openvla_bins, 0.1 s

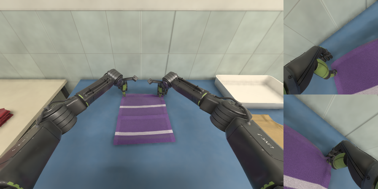R 125 2 793, -3 75 66, 0 -66 75, 0, tips 15 38 124, 22 52 126, 3 50 125, -12 47 122, -28 48 110. L -115 -17 781, 4 73 68, 1 68 -73, 44, tips 15 -17 124, 21 -77 126, 4 -76 125, -13 -77 122, -28 -78 109. Base. Head 0 42. Camera 1328, 0 -74 -67

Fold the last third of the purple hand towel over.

128 128 128 128 128 128 0 128 128 128 128 128 128 128 128 128 128 128 128 128 128 128 128 131 131 128 128 128 118 128 128 128 128 128 128 128 128 128 128 128 128 128 128 128 128 128 128 128 128
